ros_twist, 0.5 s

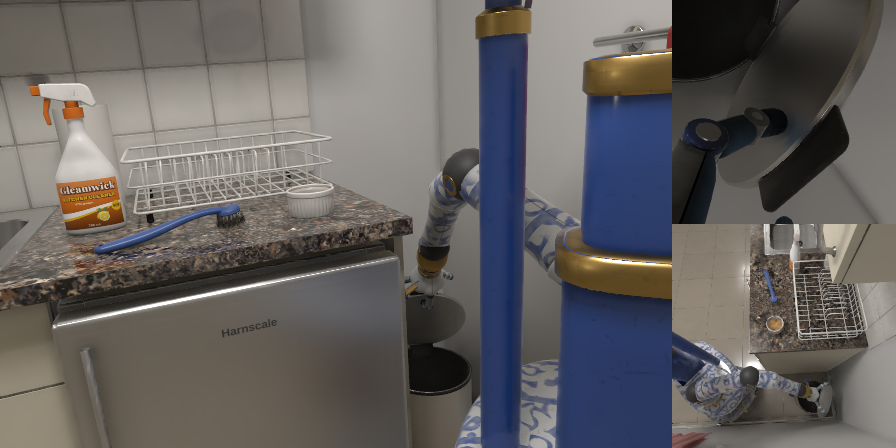R 587 443 551, 52 28 -81, 68 44 59, 129, tips 0 -6 145, 91 53 133, -91 53 133. Camera -665 72 1133, 87 43 -26, 42 -90 -8

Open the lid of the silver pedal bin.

twist: {linear: {x: 0.150, y: 0.067, z: 0.057}, angular: {x: 0.24, y: -0.23, z: 0.03}}
gripper: {position: 0.128}
thumb: {thumb_x: 0.000, thumb_y: 0.003, thumb_z: 0.000}
index: {index_x: 0.000, index_y: 0.000, index_z: 0.000}
middle: {middle_x: 0.000, middle_y: 0.000, middle_z: 0.000}
